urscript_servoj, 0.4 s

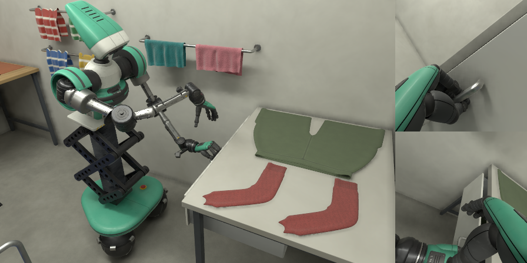R joints 81 0 -61 66 70 -75 -22, 552 141 262, -2 -8 -100, 21 97 -9, 96, tips 15 -12 123, 21 106 124, 4 106 125, -13 107 122, -28 104 102. L joints 30 11 -41 70 -92 -36 115, 667 78 101, 83 -1 -56, -56 0 -83, 0, tips 13 -42 122, 21 -46 124, 4 -42 121, -11 -42 119, -27 -49 109. Torso joints 181. Base. Camera 1174 -1045 976, -42 76 -50, 88 47 -4
servoj([1.4068, 0.0070, -1.0709, 1.1452, 1.2197, -1.3098, -0.3884]) # right
rq_move(0) # right
set_thumb([0.015, -0.012, 0.123]) # right
set_index([0.021, 0.106, 0.124]) # right
set_middle([0.004, 0.106, 0.125]) # right
set_ring([-0.013, 0.107, 0.122]) # right
set_little([-0.028, 0.104, 0.102]) # right
servoj([0.5152, 0.1955, -0.7073, 1.2299, -1.6065, -0.6239, 2.0103]) # left
rq_move(255) # left
set_thumb([0.013, -0.042, 0.122]) # left
set_index([0.021, -0.046, 0.124]) # left
set_middle([0.004, -0.042, 0.121]) # left
set_ring([-0.011, -0.042, 0.119]) # left
set_little([-0.027, -0.049, 0.109]) # left
set_torso([0.181])
set_base([0.000, 0.000, 0.0000])

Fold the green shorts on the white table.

servoj([1.4063, 0.0045, -1.0709, 1.1376, 1.2209, -1.3081, -0.3932]) # right
servoj([0.5593, 0.1776, -0.6995, 1.1811, -1.6004, -0.6096, 2.0158]) # left
set_thumb([0.021, -0.080, 0.099]) # left
set_index([0.019, -0.026, 0.112]) # left
set_middle([0.005, -0.038, 0.118]) # left
set_base([0.000, 0.000, 0.0001])
